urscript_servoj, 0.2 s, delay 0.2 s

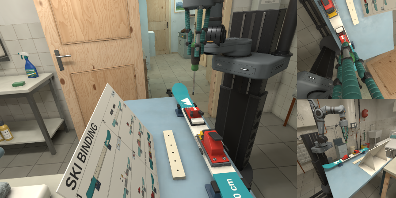R joints 18 -43 5 93 -30 98 -83, 479 78 348, 0 0 -100, 98 -21 0, 31. Torso joints 843. Base. Camera 960 476 471, -49 -75 -45, -81 58 -7
servoj([0.3081, -0.7456, 0.0917, 1.6262, -0.5225, 1.7089, -1.4409])
rq_move(193)
set_torso([0.843])
set_base([0.000, 0.000, 0.0000])

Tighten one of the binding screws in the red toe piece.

servoj([0.4572, -0.8584, 0.0262, 1.7065, -0.5185, 1.7053, -2.1974])
rq_move(224)
set_base([0.000, 0.000, -0.0001])
